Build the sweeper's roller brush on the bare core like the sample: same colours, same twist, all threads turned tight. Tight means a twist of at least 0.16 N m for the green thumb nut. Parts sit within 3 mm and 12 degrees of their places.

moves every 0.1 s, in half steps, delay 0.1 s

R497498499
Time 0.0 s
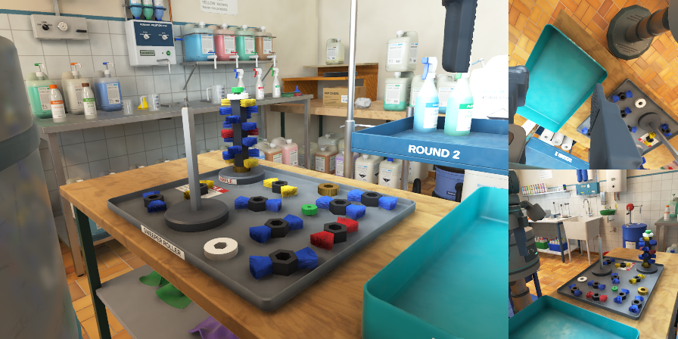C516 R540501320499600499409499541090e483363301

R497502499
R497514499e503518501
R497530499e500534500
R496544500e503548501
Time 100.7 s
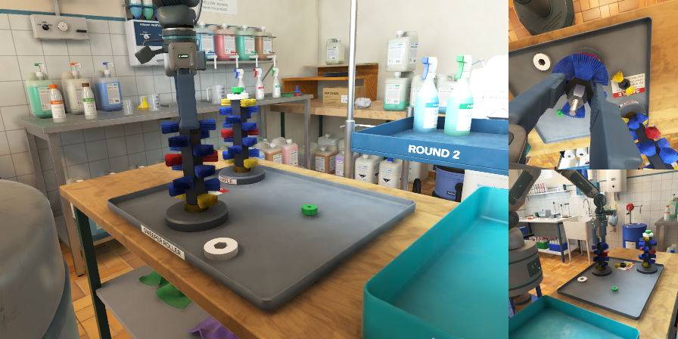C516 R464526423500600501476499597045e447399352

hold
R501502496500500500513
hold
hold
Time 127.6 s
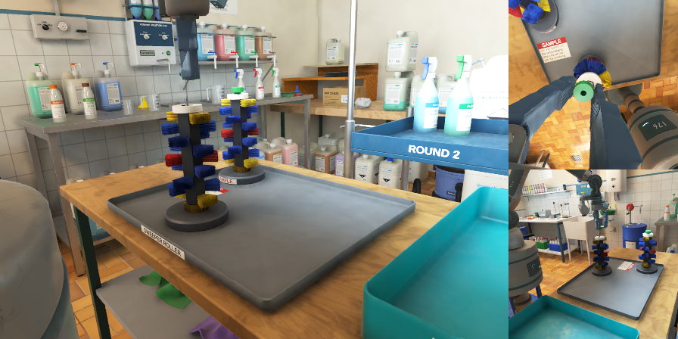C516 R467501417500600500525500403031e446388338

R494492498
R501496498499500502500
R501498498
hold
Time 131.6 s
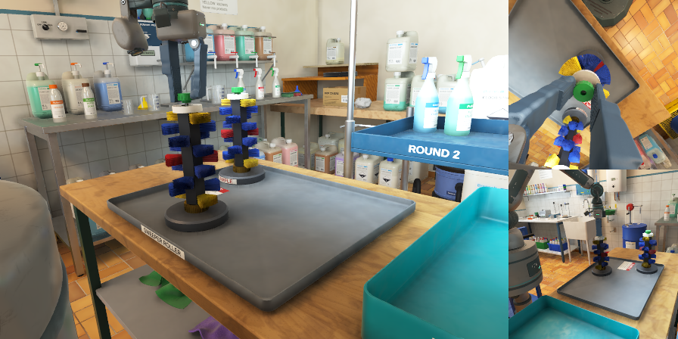C516 R462512419499600498408500539031e445392344

R511504509504610502500
R513504507504610501500
R516504505503610502500
R516504502504610501500
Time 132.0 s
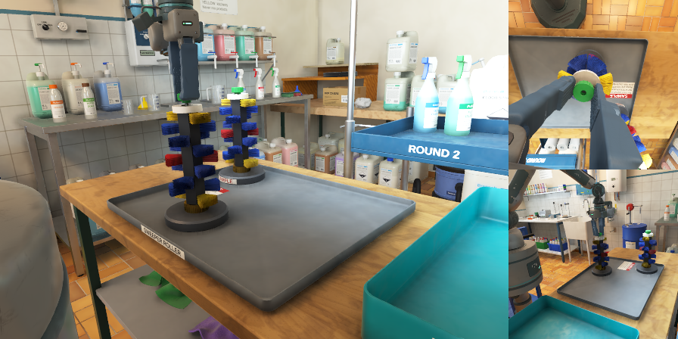C516 R464512422499600500463500593031e446393345

R516504499504608501500
R516504496504608500500
R515504495502610500500
R514504492502610499500
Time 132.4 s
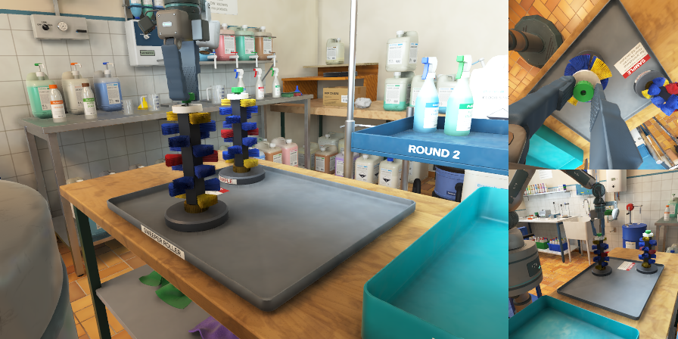C516 R467512422499600501539500592031e447393345

R512504489502610499500
R510504487501608499500
R506504487501590498500
R504504491501568498500
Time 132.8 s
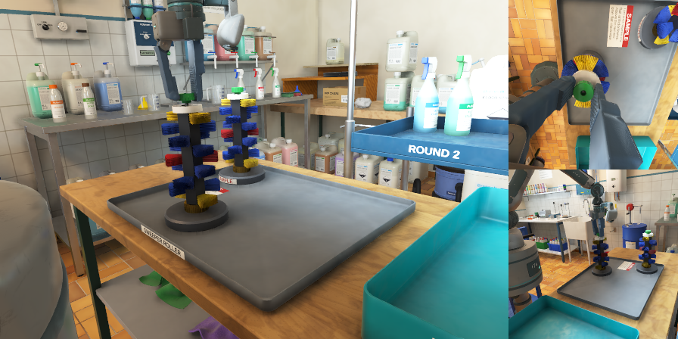C516 R469512420500600501592499538031e448392344

R503504495500538498500
R503504496500516500500
hold
hold
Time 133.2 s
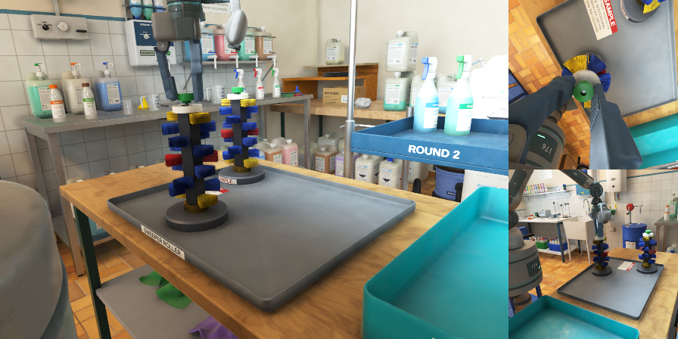C516 R469512418501600501600499507031e448392343

R502504500502500498511
hold
hold
hold
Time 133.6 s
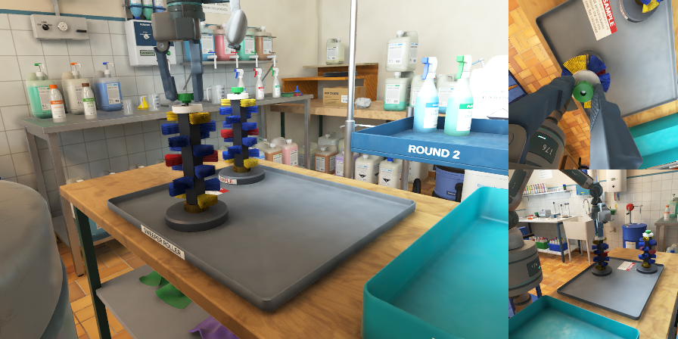C516 R469512419501600502600499506038e448392343

R498496496500494500500
R500492498498476502500
R502490502496452502500
R501494508498424500500
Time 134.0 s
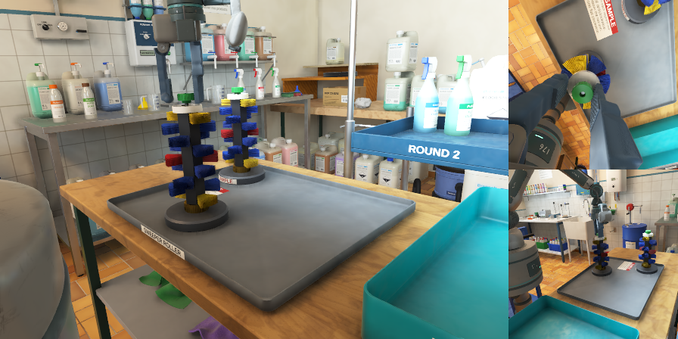C516 R469513419501600501599499513042e448392343

R493496511500402500500
R488498513500394500500
R486496510500392500500
R486498506501392499500
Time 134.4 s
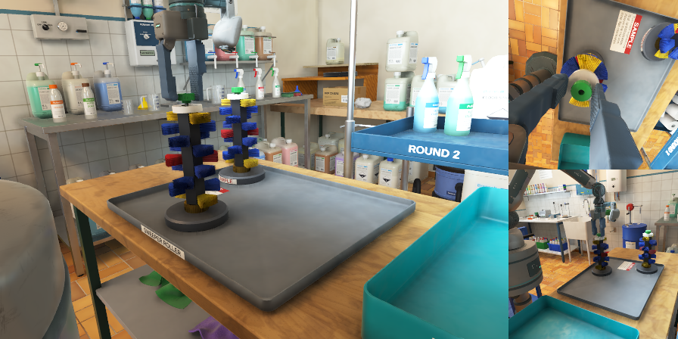C516 R468512421500600500572500569042e448393345

R485496503502392499500
R483498501500392500500
R481498498500392500500
R482498495500392500500
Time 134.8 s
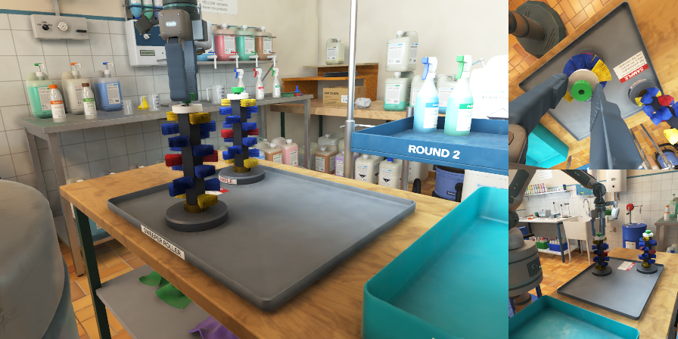C516 R465512423500600500503500600042e446394346

R484496489500392498500
R488498487501392498500
R488498485500392500500
R491498483500394500500
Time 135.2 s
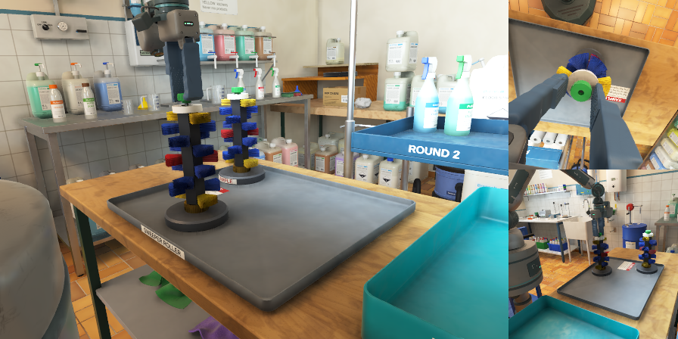C516 R462512421501600500432500573042e445393345

R494498482500394500500
R497498479500392500500
R501496481500392498500
R503498480500392498500
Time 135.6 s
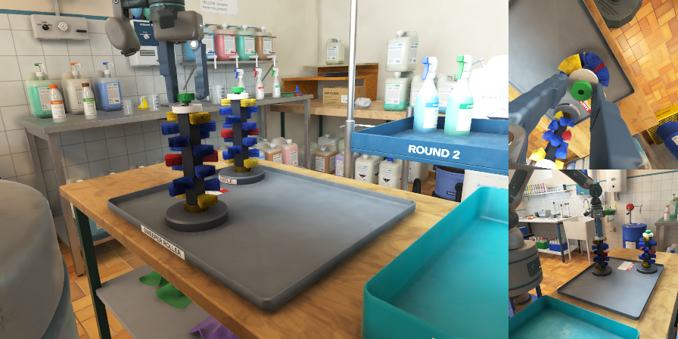C516 R460512418500600500400500505042e444391343

R507498481500392498500
R510498482498392499500
R514496485498392499500
R515496489500392500500
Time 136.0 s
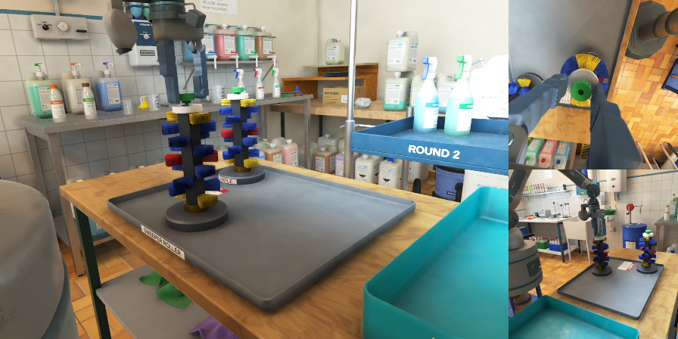C516 R462512415500600500425500434042e444390340

R516498491502396499500
R513498496501412497500
R511498501499432498500
R506498501500462500500
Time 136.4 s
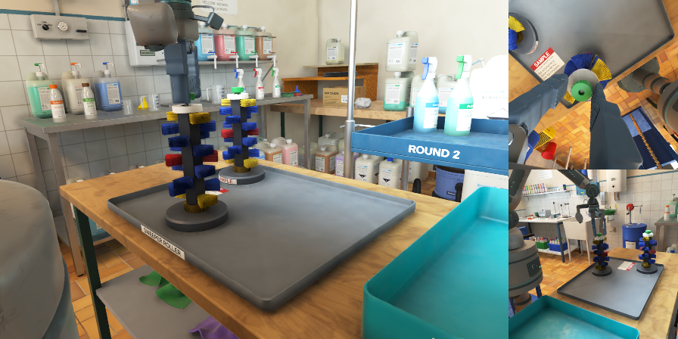C516 R465512413500600500487500401042e446389340

R502498500500486500500
hold
hold
R500496498500502500485
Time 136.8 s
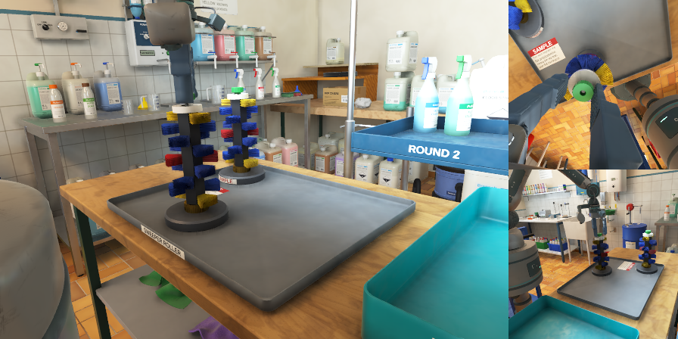C516 R465512414500600500505500400042e446390340

hold
hold
hold
hold
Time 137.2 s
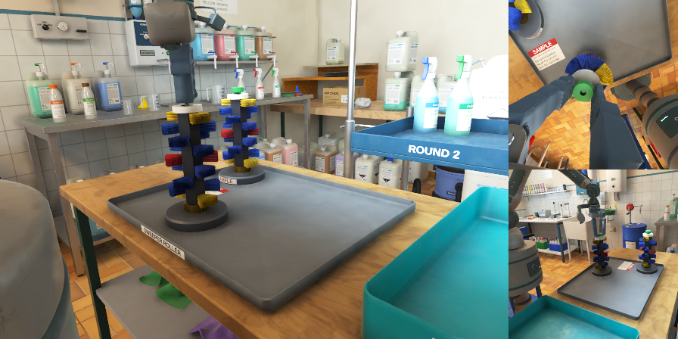C516 R465512414500600500504500400031e446390340

hold
R498498498500512500500
R494498498500536500500
R490498498502564500500
R488498501500588500500
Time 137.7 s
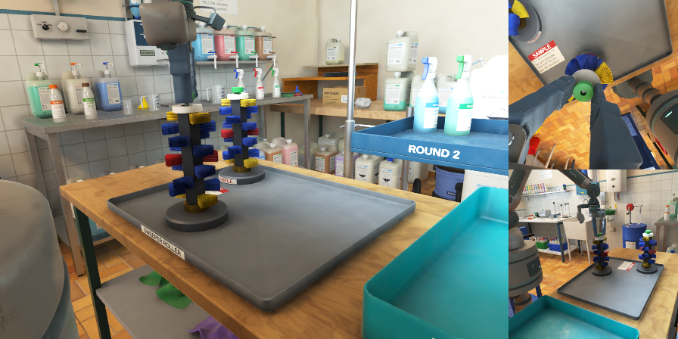C516 R465512414500600500493500400031e446390340

R486498503500602502500
R488498507501606502500
R489498509501608502500
R491498511501608501500
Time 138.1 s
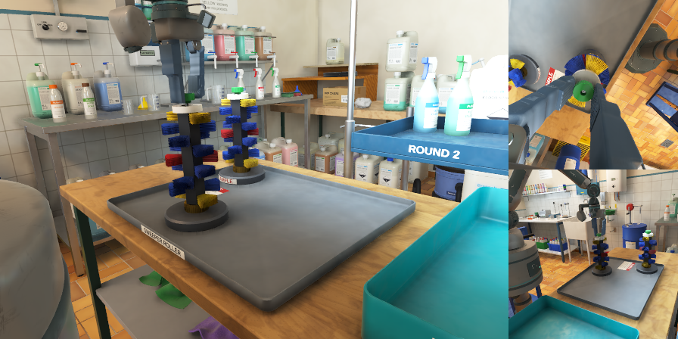C516 R463512415500600500439500421031e445390341

R493498513502608501500
R497498512501608503500
R499498512501610502500
R502498512502610502500
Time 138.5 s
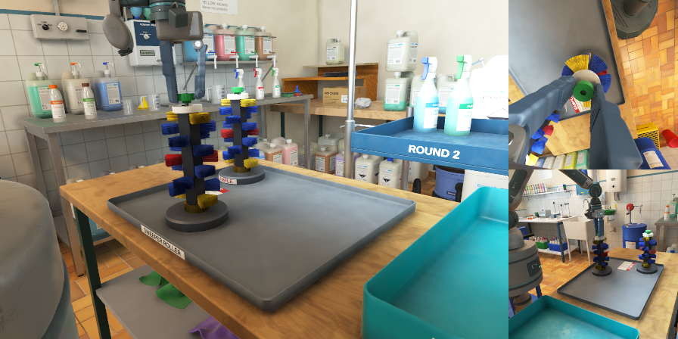C516 R461512418500600499400500496031e444391343

R504498512502608502500
R508498510503608501500
R510498508503608501500
R511498506503608500500
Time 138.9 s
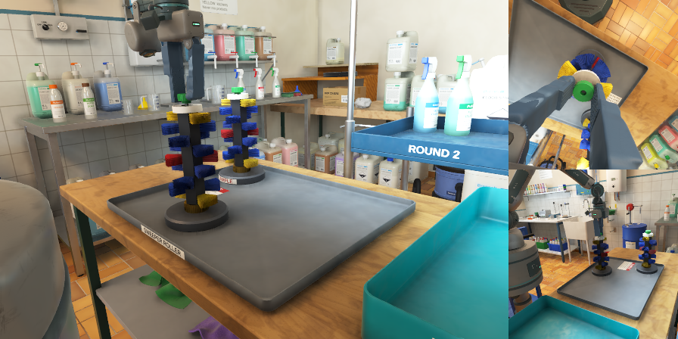C516 R462512421500600499426501568031e445393345

R514498505502608501500
R514498502502610501500
R515498498502610500500
R514498495502608500500
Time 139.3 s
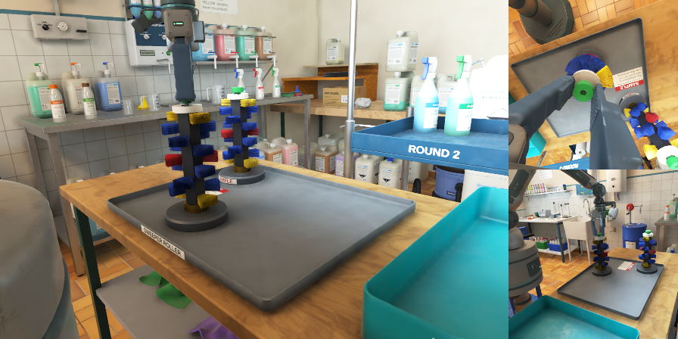C516 R465512422500600499495501600031e446394346

R513498492502608500500
R511498490502608499500
R511498487500608500500
R509498486500608500500
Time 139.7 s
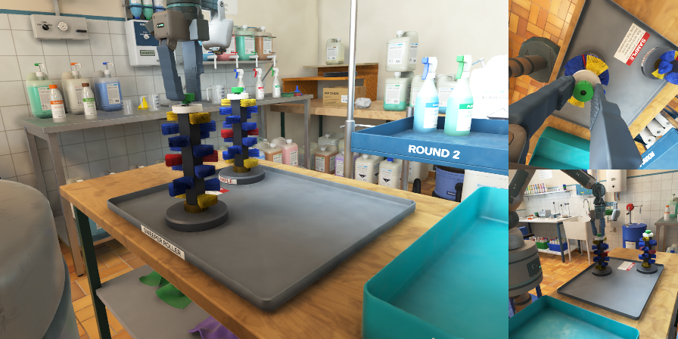C516 R467512421500600500559501581031e448393345

R505498486500598500500
R503498488500580500500
R501498490500552500500
R501498494500524500500
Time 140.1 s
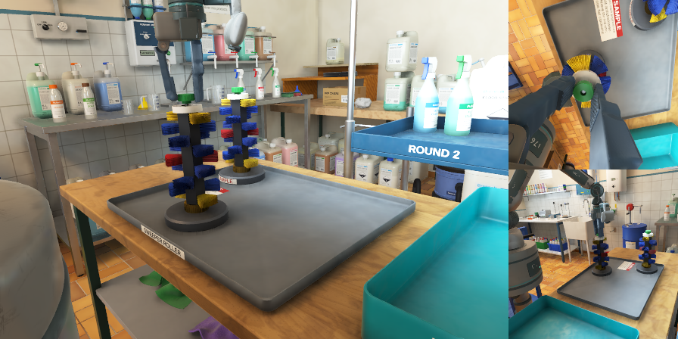C516 R469512419500600500599500515031e448392343

hold
hold
R500498498500500500511
hold
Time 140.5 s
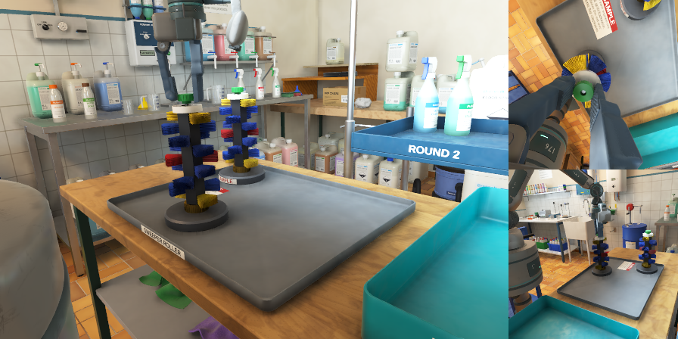C516 R469512418500600500600500505031e448392343

hold
hold
R500498498500496500500
R502498500500476500500
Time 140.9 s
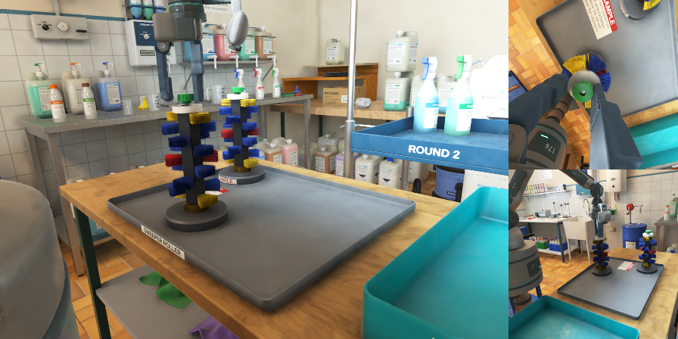C516 R469512418500600500600500505042e448392343

R504498506500450500500
R501496510500420500500
R495496513500398498500
R489496513501388498500
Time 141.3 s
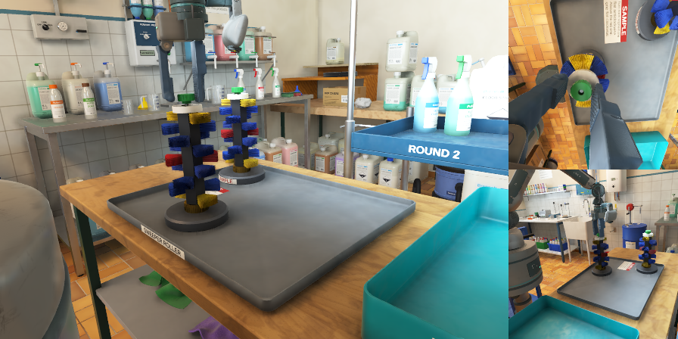C516 R469512420500600500589500545042e448393344

R485498509501386498500
R485498507500386500500
R483498504500386500500
R481498501500386500500
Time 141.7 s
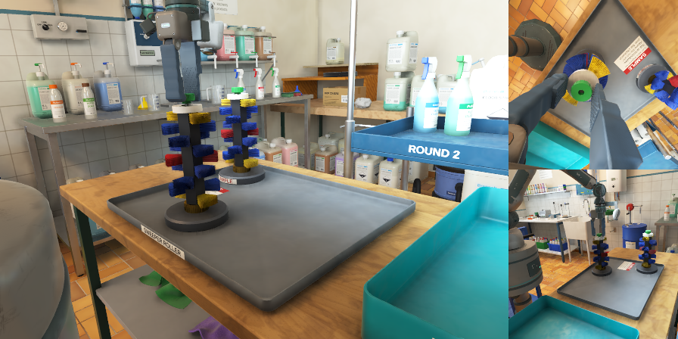C516 R467512423500600500528500596042e447394346

R481496495500388500500
R482496492500388500500
R484498488500386500500
R486498487500386500500
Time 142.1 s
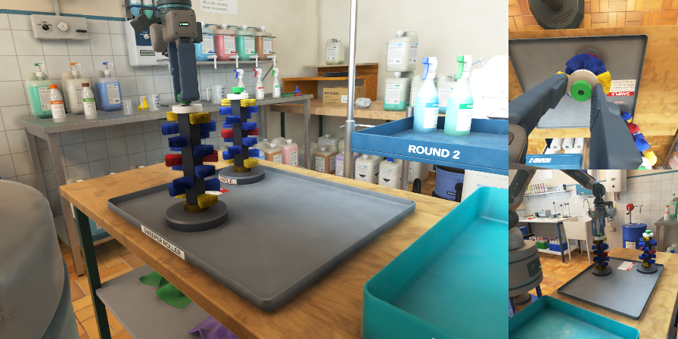C516 R463512422500600500450500586042e445393345

R489496485500386500500
R492496483501388499500
R495498480500388500500
R499498477500386500500
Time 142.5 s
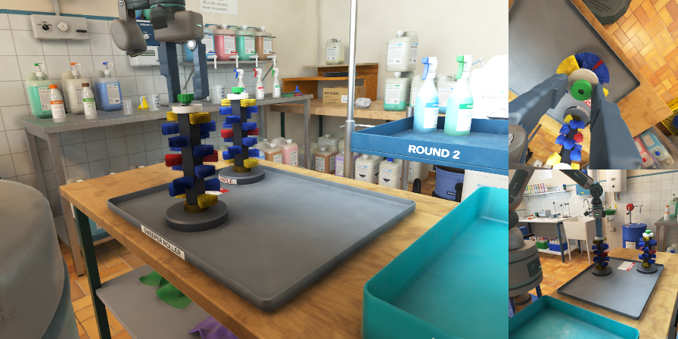C516 R461512419500600500403500523042e444392344

R503498479500386500500
R508498481500386498500
R509498482501386498500
R511498483499386497500
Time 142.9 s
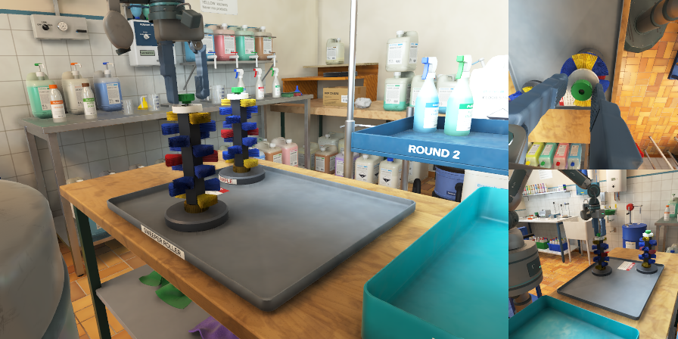C516 R461512416500600500417500444042e444390341

R516496487498388499500
R518496491499388498500
R519498493500386500500
R518498497499386498500
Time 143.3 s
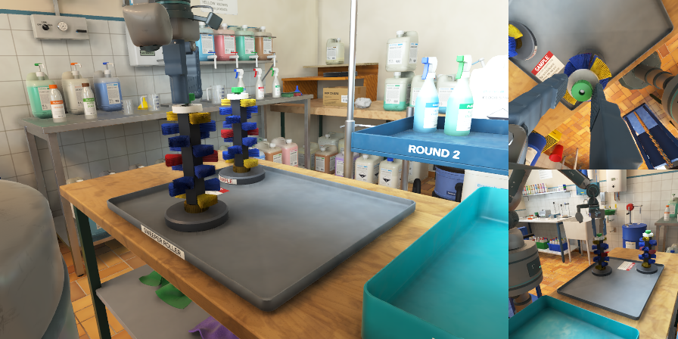C516 R464512414500600500483500401042e445389340

R518498501500390498500
R513498506500408498500
R506498506500430500500
R501498503500460500500
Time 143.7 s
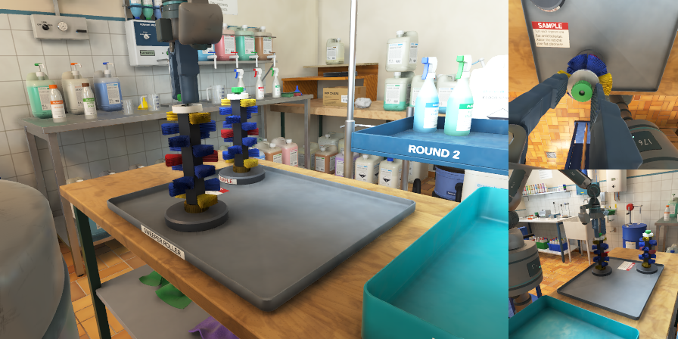C516 R467512414500600500552500415042e447390341

R500498500
hold
hold
R501496498501500498485
hold
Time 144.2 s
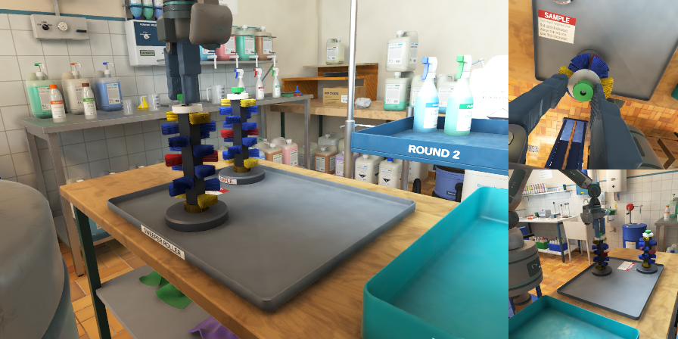C516 R468512415500600499562500421042e447391341

hold
hold
R500498497
hold
R498498496502514501500
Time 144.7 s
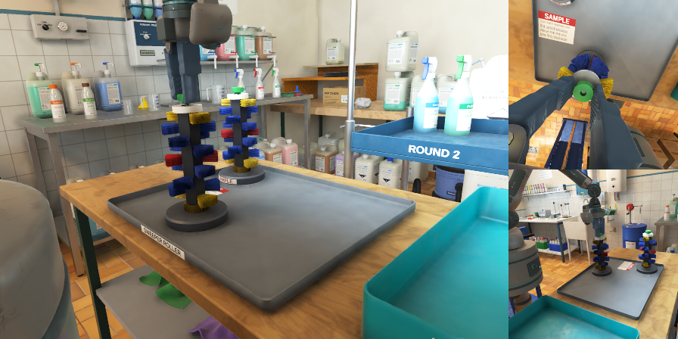C516 R468512415501600500562499421031e447390341

R495498493502538501500
R490498493502566501500
R486498492501592503500
R485498495501606503500
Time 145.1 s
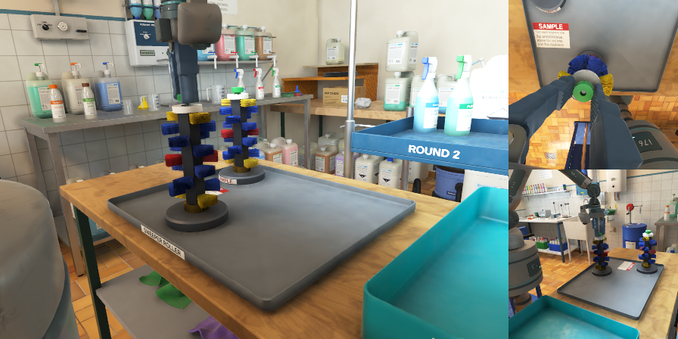C516 R467512414501600500540500408031e446390341

R482498498500612502500
R484498501500614502500
R485498505500614502500
R486498508501614504500
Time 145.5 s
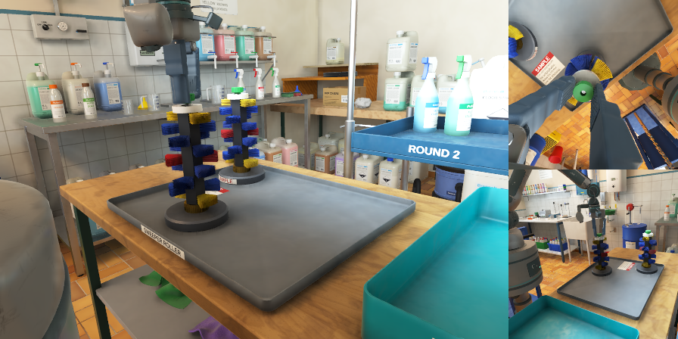C516 R464512414501600499463500407031e445390341

R488498510502614503500
R490498513501612501500
R494498513502612501500
R497498514501614503500
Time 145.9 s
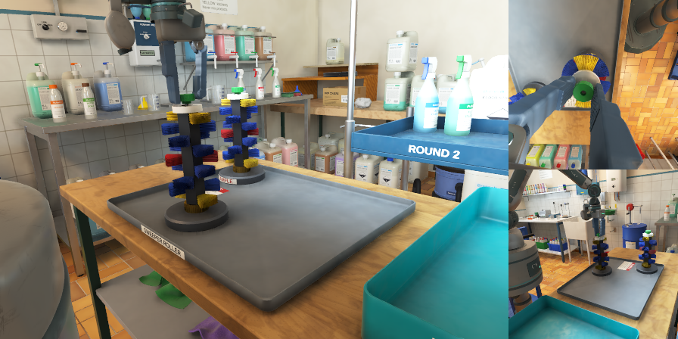C516 R462512416501600499407500463031e444391342

R499498514502614502500
R502498514502614502500
R505498513502612501500
R510498511503614501500
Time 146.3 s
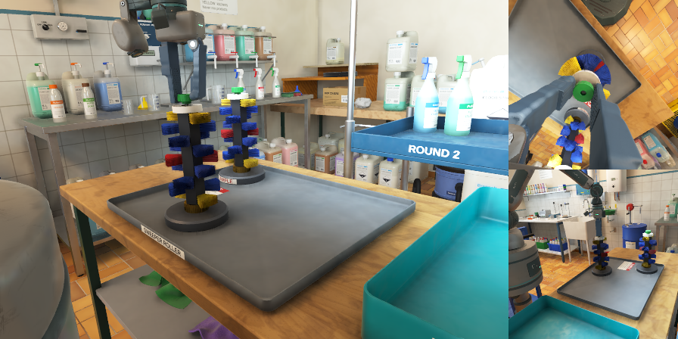C516 R462512419500600499409501542031e445392344

R512498509503614500500
R513498506503614500500
R514498504502612501500
R515498499502614501500
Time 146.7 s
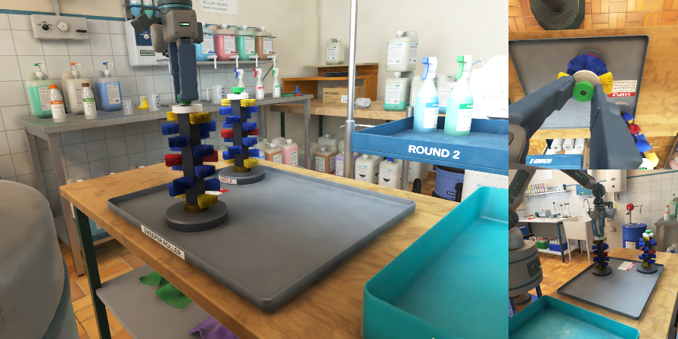C516 R464512422500600499468501595031e446393346

R517498496502614500500
R515498493502614500500
R514498490502612499500
R511498487500612500500
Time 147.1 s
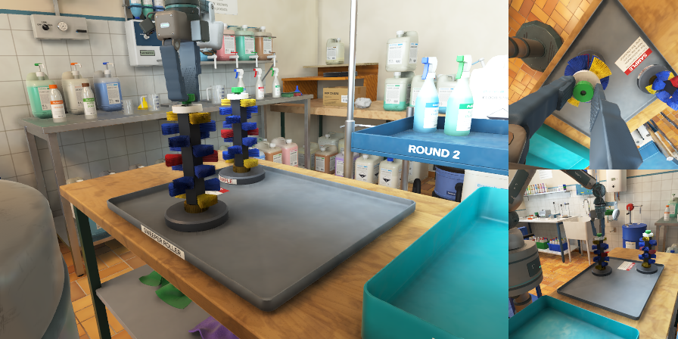C516 R467512421499600500547501588031e447394345

R510498484500614500500
R507498485500604500500
R505498487500584500500
R501498490500554500500
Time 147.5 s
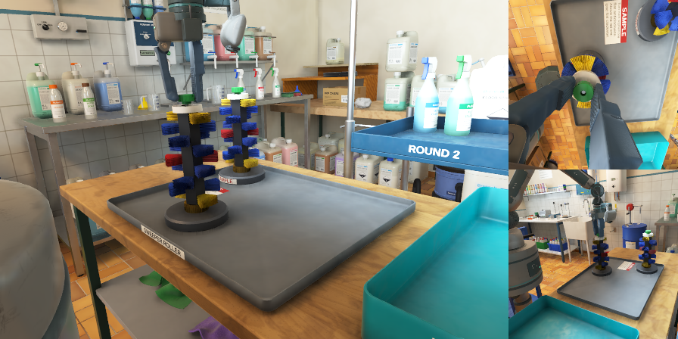C516 R469512419500600500596500528031e448392344

R501498494500524500500
hold
hold
R500498496500500500511
hold
